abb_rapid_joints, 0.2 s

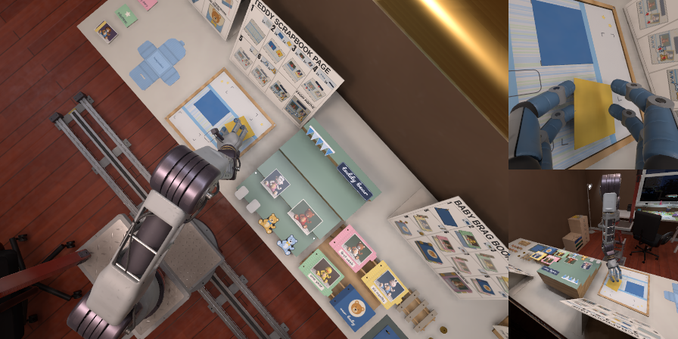R joints -14 64 114 -33 -41 52, 701 229 58, 48 48 -73, 88 -20 44, 45, tips 18 -30 147, 18 30 147, -18 29 146, -18 -30 147. Torso joints 603. Base. Camera 620 -13 1192, 3 6 -100, 75 -66 -1
MoveAbsJ [-13.6,63.7,113.6,-33.3,-40.7,51.6], vmax, fine, tool0;
g_MoveTo 44.5;
Set_thumb [18.4,-30.2,146.6];
Set_index [18.4,30.4,146.8];
Set_middle [-18.4,28.8,146.4];
Set_ring [-18.4,-29.7,146.8];
Set_torso [602.6];
Set_base [0.0,0.0,0.0];

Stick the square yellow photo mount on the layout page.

MoveAbsJ [-12.5,64.0,110.7,-44.0,-35.7,64.1], vmax, fine, tool0;
g_MoveTo 43.2;
Set_thumb [18.4,-29.5,146.6];
Set_index [18.4,30.2,146.8];
Set_middle [-18.4,28.9,146.4];
Set_ring [-18.4,-28.8,146.9];
Set_base [0.0,-0.1,0.0];
